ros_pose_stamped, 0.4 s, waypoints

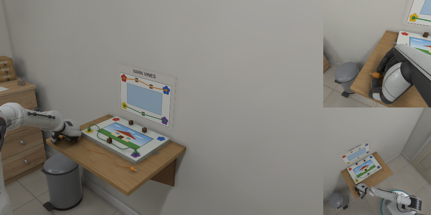R 537 414 -1, -2 51 -86, 100 5 1, 12, tips 25 43 155, 24 91 156, 8 62 105, -14 57 94, -30 55 84. Base. Camera -66 -666 690, 75 54 -39, 60 -80 4
pose: {position: {x: 0.5370, y: 0.4141, z: -0.0012}, orientation: {x: -0.665, y: -0.698, z: -0.187, w: 0.190}}
gripper: {position: 0.0124}
thumb: {thumb_x: 0.0247, thumb_y: 0.0427, thumb_z: 0.1545}
index: {index_x: 0.0245, index_y: 0.0913, index_z: 0.1563}
middle: {middle_x: 0.0085, middle_y: 0.0615, middle_z: 0.1050}
ring: {ring_x: -0.0137, ring_y: 0.0575, ring_z: 0.0938}
little: {little_x: -0.0302, little_y: 0.0552, little_z: 0.0843}
base: {forward: 0.0000, left: 0.0000, turn_left: 0.000}

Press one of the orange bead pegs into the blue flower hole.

pose: {position: {x: 0.5359, y: 0.4129, z: -0.0045}, orientation: {x: -0.665, y: -0.698, z: -0.188, w: 0.190}}
gripper: {position: 0.0045}
thumb: {thumb_x: 0.0244, thumb_y: 0.0465, thumb_z: 0.1545}
index: {index_x: 0.0252, index_y: 0.0833, index_z: 0.1563}
middle: {middle_x: 0.0083, middle_y: 0.0617, middle_z: 0.1053}
ring: {ring_x: -0.0138, ring_y: 0.0579, ring_z: 0.0930}
little: {little_x: -0.0298, little_y: 0.0551, little_z: 0.0843}
base: {forward: 0.0000, left: 0.0001, turn_left: 0.000}
